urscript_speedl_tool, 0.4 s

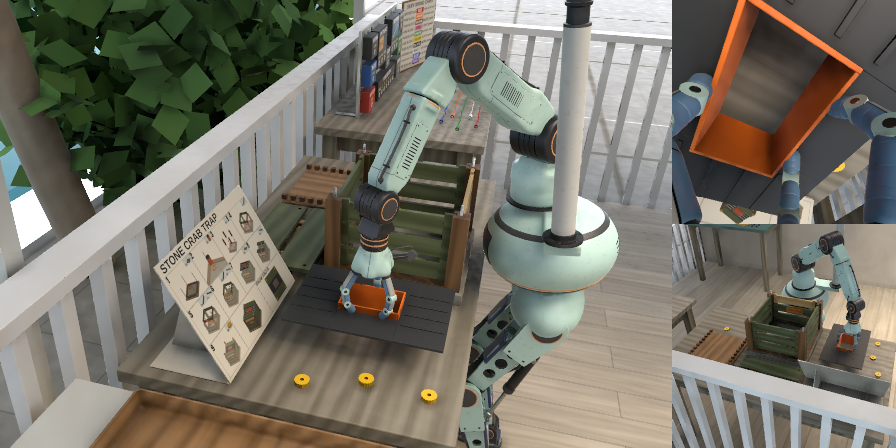R 101 839 1200, 0 100 0, -28 0 -96, 92, tips 0 -70 146, 35 30 147, -35 30 146. Base. Camera 951, 1 47 88, 100 -3 0

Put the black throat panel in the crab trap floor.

speedl(in_tool([-0.003, -0.004, -0.231, 0.01, -0.02, 0.02]), a=5)
rq_move(116)
set_thumb([0.000, 0.000, 0.000])
set_index([0.002, -0.003, 0.000])
set_middle([0.000, 0.000, 0.000])
set_base([0.000, 0.000, 0.000])
